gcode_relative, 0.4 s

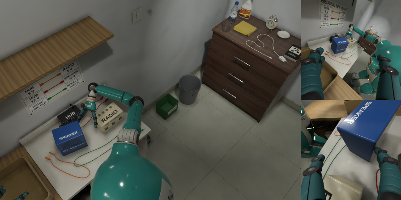R 402 -380 135, 0 78 -62, 97 -15 -20, 126, tips 0 -75 146, 12 65 150, -12 74 147. L 450 183 411, -11 -95 -30, -94 0 33, 126, tips 0 75 145, 12 -74 147, -12 -74 147. Base. Camera -227 376 1553, 15 -59 -80, -97 -25 0

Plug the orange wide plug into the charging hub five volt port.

T1 G91 G1 X-3.9 Y4.0 Z65.5 A-14.0 B-9.8 C9.8 S126.1
T1 M100 (index) 0.0 7.2 -2.9
